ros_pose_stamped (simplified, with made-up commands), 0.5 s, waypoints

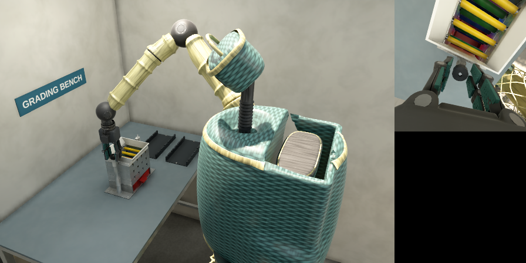R 716 -107 228, 0 0 -100, -98 -20 0, 42. Base. Camera -201 869 1084, 38 -78 -50, -90 -43 -1
pose: {position: {x: 0.7158, y: -0.1072, z: 0.2281}, orientation: {x: 0.776, y: -0.631, z: -0.003, w: 0.000}}
gripper: {position: 0.0417}
base: {forward: 0.0000, left: 0.0000, turn_left: 0.000}

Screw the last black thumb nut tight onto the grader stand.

pose: {position: {x: 0.7158, y: -0.1072, z: 0.2467}, orientation: {x: 0.778, y: -0.629, z: -0.002, w: -0.001}}
base: {forward: 0.0001, left: 0.0000, turn_left: 0.001}
